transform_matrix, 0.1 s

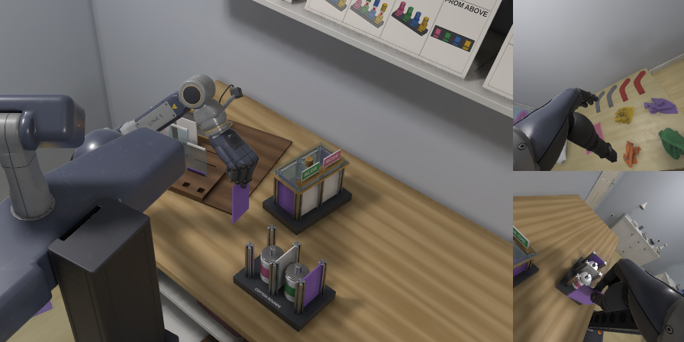R -51 -489 251, -4 7 -100, -99 11 5, 0, tips 15 37 125, 17 50 125, 6 45 62, -10 43 56, -22 42 51. L 544 -43 337, 0 0 -100, -100 0 0, 96, tips 15 12 123, 21 -106 124, 4 -106 125, -13 -107 122, -28 -104 102. Base. Camera -668 465 1292, 39 -64 -66, -85 -53 1
right matrix: -0.115 -0.992 -0.043 -0.051 -0.991 0.112 0.073 -0.489 -0.067 0.051 -0.996 0.251; gripper: 0.000; thumb: 0.015 0.037 0.125; index: 0.017 0.050 0.125; middle: 0.006 0.045 0.062; ring: -0.010 0.043 0.056; little: -0.022 0.042 0.051
left matrix: 0.000 -1.000 -0.002 0.544 -1.000 0.000 0.002 -0.043 -0.002 0.002 -1.000 0.337; gripper: 0.096; thumb: 0.015 0.012 0.123; index: 0.021 -0.106 0.124; middle: 0.004 -0.106 0.125; ring: -0.013 -0.107 0.122; little: -0.028 -0.104 0.102
base: 0.000 0.000 0.000

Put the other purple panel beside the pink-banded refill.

right matrix: -0.235 -0.971 -0.041 -0.097 -0.969 0.231 0.085 -0.474 -0.073 0.059 -0.996 0.258; thumb: 0.018 0.050 0.121; index: 0.018 0.045 0.123; middle: 0.006 0.044 0.063; ring: -0.010 0.042 0.057; little: -0.021 0.041 0.052
